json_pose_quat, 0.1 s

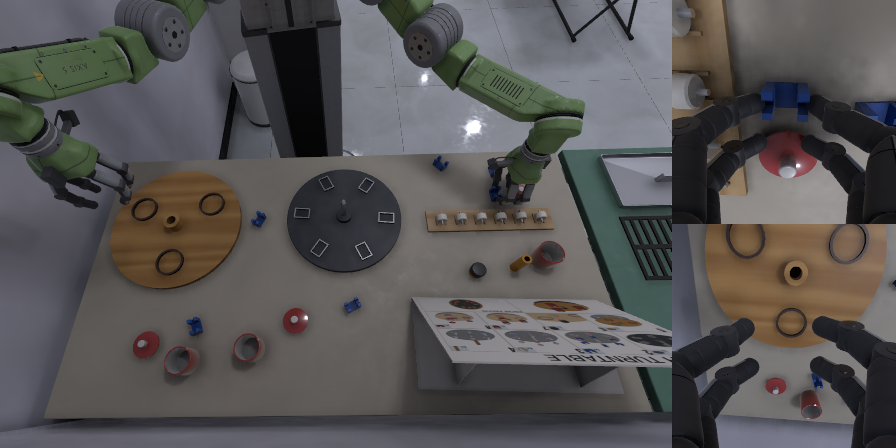R 434 -400 240, 0 0 -100, 0 100 0, 44, tips 18 -30 147, 18 30 146, -18 30 146, -18 -30 146. L 448 493 24, 5 1 -100, -99 14 -5, 31, tips 18 24 146, 18 -23 146, -18 -22 145, -18 22 145. Base. Camera 826 8 774, -43 4 -90, 15 99 -3
{"right": {"position": [0.434, -0.400, 0.240], "rotation": [0.001, 0.000, -1.000, 0.000], "gripper": 0.044, "thumb": [0.018, -0.030, 0.147], "index": [0.018, 0.030, 0.146], "middle": [-0.018, 0.030, 0.146], "ring": [-0.018, -0.030, 0.146]}, "left": {"position": [0.448, 0.493, 0.024], "rotation": [0.021, -0.656, 0.755, -0.014], "gripper": 0.031, "thumb": [0.018, 0.024, 0.146], "index": [0.018, -0.023, 0.146], "middle": [-0.018, -0.022, 0.145], "ring": [-0.018, 0.022, 0.145]}, "base": [0.000, 0.000, 0.000]}

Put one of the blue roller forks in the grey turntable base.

{"right": {"position": [0.434, -0.399, 0.240], "thumb": [0.018, -0.031, 0.147], "index": [0.018, 0.029, 0.147], "middle": [-0.018, 0.029, 0.147], "ring": [-0.018, -0.029, 0.147]}, "left": {"position": [0.448, 0.493, 0.021], "rotation": [0.020, -0.655, 0.755, -0.016], "gripper": 0.014, "thumb": [0.018, 0.008, 0.141], "index": [0.018, -0.002, 0.138], "middle": [-0.018, -0.002, 0.138], "ring": [-0.018, 0.001, 0.138]}}
